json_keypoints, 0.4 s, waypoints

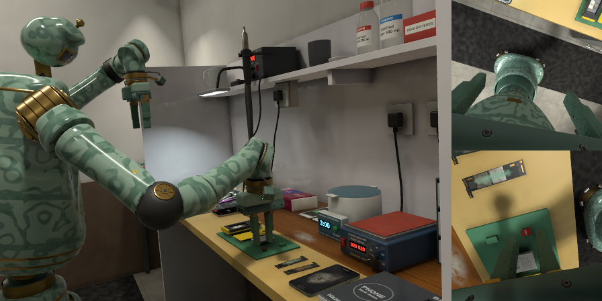R 523 -360 789, 0 0 -100, -100 10 0, 25. L 347 -6 1093, 0 0 -100, 0 -100 0, 110. Camera 49 -1081 1103, 47 88 -10, 87 -48 -8
{"right": {"points": [522.7, -361.1, 909.0, 545.6, -362.7, 789.1, 500.8, -358.3, 789.0]}, "left": {"points": [346.7, -5.6, 1213.1, 347.0, -70.6, 1093.1, 346.9, 59.4, 1093.1]}}

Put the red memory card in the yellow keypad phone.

{"right": {"points": [523.2, -361.0, 893.8, 545.9, -362.2, 773.8, 501.0, -359.9, 773.7]}, "left": {"points": [346.9, -5.6, 1213.0, 347.1, -70.6, 1093.0, 347.1, 59.4, 1093.0]}}
